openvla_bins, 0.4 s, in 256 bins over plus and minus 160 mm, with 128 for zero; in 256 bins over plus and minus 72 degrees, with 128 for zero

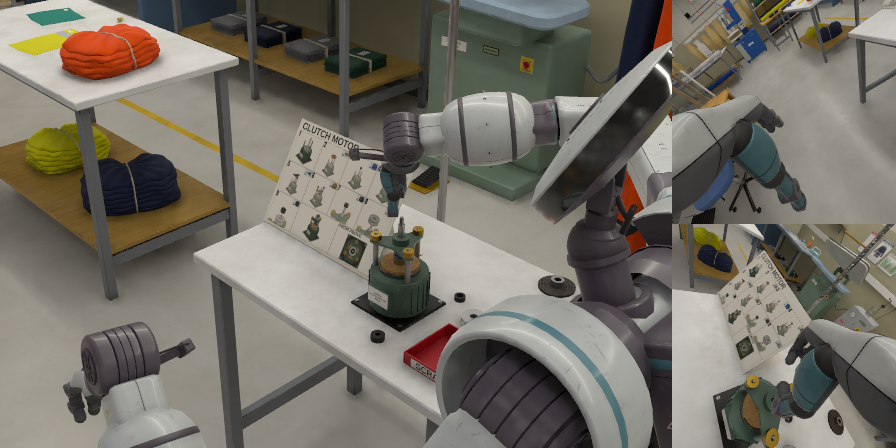R 129 -36 1917, 3 87 49, 9 -49 86, 20, tips 24 30 133, 25 86 135, 9 54 93. L -344 318 1309, 0 87 50, 69 36 -63, 119, tips 21 14 152, 30 -130 154, 6 -130 154. Base. Camera 1924, 0 -87 -49

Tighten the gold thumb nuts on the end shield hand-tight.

144 126 132 127 79 100 44 128 128 128 128 128 128 128 128 128 128 128 128 128 128 128 255 128 128 128 128 128 128 128 128 128 128 128 128
